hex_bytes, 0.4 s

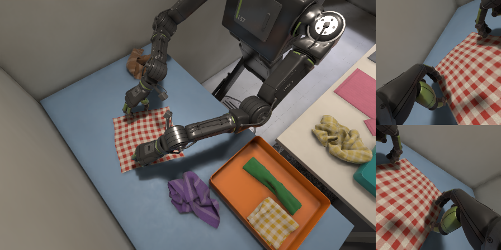R -173 779 469, -2 100 -2, -89 -2 -46, 48, tips 15 15 124, 24 78 125, 6 78 125, -10 40 66, -21 39 60. L -111 779 264, -1 100 0, 99 1 13, 47, tips 15 -16 124, 24 -78 125, 6 -78 125, -10 -40 66, -21 -39 59. Base. Camera 830, 5 88 46, 100 -5 0

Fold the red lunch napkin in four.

7C67EB9248008008007AB8027F280080080080080080C80080080080080080080083580791E8008008007947FF8158008007E88008007F4800800800800800800800800800800
